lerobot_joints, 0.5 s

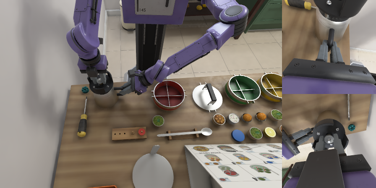R joints 149 -12 -7 94 35 -66 6, 535 -230 154, 0 0 -100, 4 -100 0, 27. L joints 96 14 65 83 131 28 -56, 527 -140 60, 7 -76 -64, -100 -9 0, 14. Torso joints 702. Base. Camera 896 -50 674, -50 -1 -87, -3 100 1
{"right_j1.pos": 148.7, "right_j2.pos": -12.0, "right_j3.pos": -7.2, "right_j4.pos": 94.2, "right_j5.pos": 35.0, "right_j6.pos": -66.0, "right_j7.pos": 6.2, "right_grip.pos": 29, "left_j1.pos": 96.4, "left_j2.pos": 13.9, "left_j3.pos": 64.8, "left_j4.pos": 82.7, "left_j5.pos": 131.5, "left_j6.pos": 28.0, "left_j7.pos": -56.1, "left_grip.pos": 15, "t1.pos": 701.5, "forward.pos": 0.0, "left.pos": 0.0, "turn_left.pos": 0.0}

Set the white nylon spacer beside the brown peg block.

{"right_j1.pos": 141.4, "right_j2.pos": -12.0, "right_j3.pos": -6.3, "right_j4.pos": 74.3, "right_j5.pos": 37.4, "right_j6.pos": -80.3, "right_j7.pos": 17.7, "right_grip.pos": 26, "left_j1.pos": 96.2, "left_j2.pos": 13.9, "left_j3.pos": 65.0, "left_j4.pos": 82.4, "left_j5.pos": 131.6, "left_j6.pos": 28.2, "left_j7.pos": -56.3, "left_grip.pos": 0, "t1.pos": 701.5, "forward.pos": 0.0, "left.pos": 0.0, "turn_left.pos": 0.0}
